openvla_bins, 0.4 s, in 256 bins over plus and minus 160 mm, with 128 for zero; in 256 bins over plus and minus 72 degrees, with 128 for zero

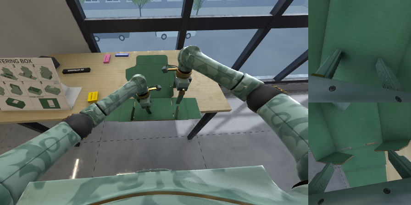R 120 -49 594, -9 64 76, -3 -77 64, 110. L -28 25 675, 21 55 81, 5 82 -57, 70. Base. Camera 1366, 0 -57 -82

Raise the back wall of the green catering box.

127 100 160 141 128 128 255 128 128 128 128 128 128 162 128 128 128
